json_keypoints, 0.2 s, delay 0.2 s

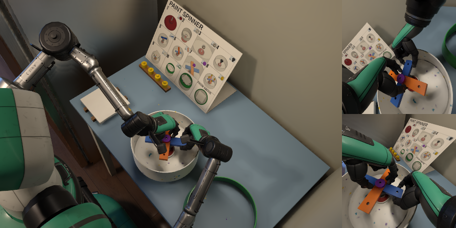R 490 -90 117, -33 33 -88, 70 71 1, 14, tips 15 26 124, 15 65 125, 7 45 63, -10 43 56, -22 42 50. L 447 -48 141, 1 1 -100, -100 0 -1, 38, tips 15 -20 124, 24 -73 125, 6 -73 125, -10 -40 66, -21 -39 59. Base. Camera 131 -439 1096, 35 40 -85, 77 -64 1
{"right": {"points": [529.7, -129.7, 222.7, 478.3, -101.8, 116.6, 502.0, -77.8, 116.8], "thumb": [15.4, 26.3, 124.0], "index": [14.9, 65.3, 125.1], "middle": [6.8, 44.5, 63.0], "ring": [-10.0, 43.3, 55.8], "little": [-22.1, 41.5, 50.5]}, "left": {"points": [445.3, -50.0, 261.5, 417.6, -48.4, 141.2, 475.5, -48.3, 141.8], "thumb": [15.0, -20.1, 124.2], "index": [23.6, -72.8, 125.0], "middle": [6.5, -73.3, 125.4], "ring": [-9.7, -40.0, 66.0], "little": [-20.9, -39.4, 59.1]}, "base": [0.0, 0.0, 0.000]}

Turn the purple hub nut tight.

{"right": {"points": [529.3, -129.1, 220.5, 482.4, -96.7, 114.4, 496.8, -82.1, 114.5], "thumb": [15.8, 45.9, 118.3], "index": [18.1, 45.8, 118.9], "middle": [6.8, 44.6, 63.0], "ring": [-10.2, 42.7, 55.7], "little": [-21.8, 41.5, 50.4]}, "left": {"points": [444.8, -49.7, 261.1, 424.1, -47.7, 140.9, 468.1, -48.3, 141.3], "thumb": [15.1, -27.7, 124.2], "index": [23.6, -65.8, 125.0], "middle": [6.5, -64.5, 125.4], "ring": [-9.8, -40.0, 66.0], "little": [-21.4, -39.4, 58.4]}}
